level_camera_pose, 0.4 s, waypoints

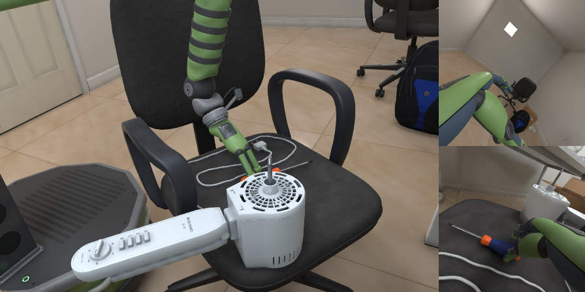R 19 533 739, 20 98 5, 37 -3 -93, 27, tips 20 43 147, 25 84 145, 6 86 146. L -294 -27 1282, 96 27 -11, -15 12 -98, 118, tips 15 27 141, 23 -110 144, 6 -110 144. Camera 987, -5 52 86, 100 10 0
R505633435520598505537497407027t500500500i500500500m500500500 L426493570596527489485512402118t500500500i500500500m500500500

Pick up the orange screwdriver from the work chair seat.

R504634435520598506537498407060t508482499i499510499m500507498
